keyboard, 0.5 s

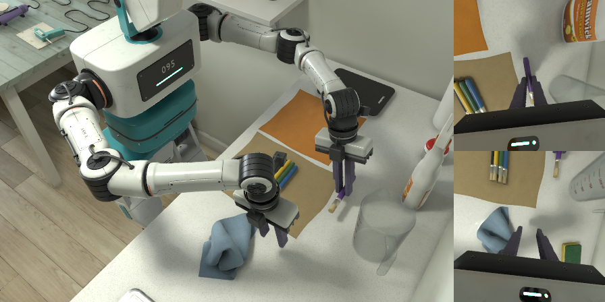R 85 835 499, 18 98 8, 78 -9 -61, 39. L 283 874 661, 15 97 -20, 78 -24 -58, 15. Base. Camera 1837, -2 74 68, 100 3 0

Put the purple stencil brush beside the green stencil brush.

L> a82 r11 w38 i4 j6 x15
